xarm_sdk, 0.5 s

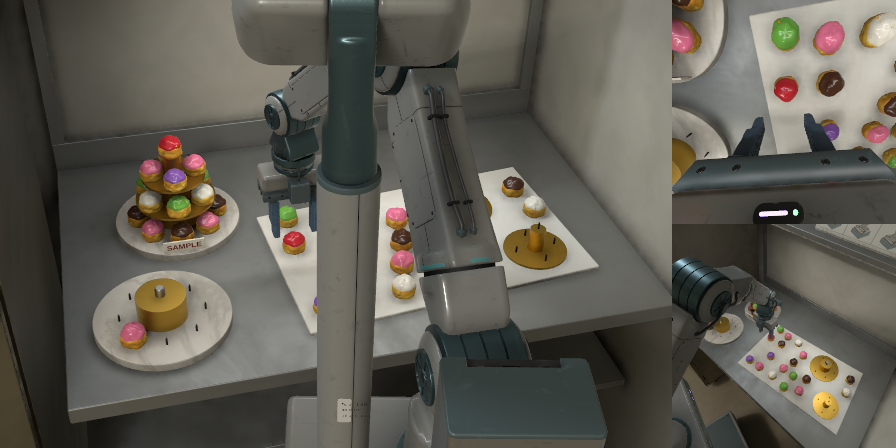R 564 226 83, 0 0 -100, 28 -96 0, 53. Camera -719 163 1068, 79 0 -61, 0 -100 1
arm.set_servo_cartesian([564.4, 226.2, 82.7, -179.9, -0.1, 16.3])
arm.set_gripper_position(410)

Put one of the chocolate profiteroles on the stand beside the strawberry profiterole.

arm.set_servo_cartesian([620.2, 162.2, 72.8, -179.8, -0.1, 19.7])
